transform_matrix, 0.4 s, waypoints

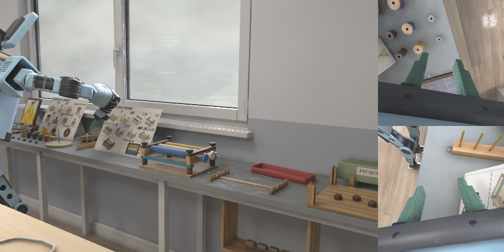R 381 -428 923, -13 59 -80, 94 33 9, 54. L 334 360 978, 1 1 -100, -83 56 0, 42. Base. Camera -1073 -2116 1274, 81 57 -16, 58 -82 1
right matrix: -0.316 0.939 -0.134 0.381 0.739 0.332 0.587 -0.428 0.595 0.087 -0.799 0.923; gripper: 0.054
left matrix: -0.557 -0.830 0.006 0.334 -0.830 0.557 0.008 0.360 -0.010 -0.001 -1.000 0.978; gripper: 0.042
base: 0.000 0.000 0.000

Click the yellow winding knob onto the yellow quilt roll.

right matrix: -0.653 0.750 -0.107 0.398 0.640 0.621 0.453 -0.314 0.406 0.227 -0.885 0.905
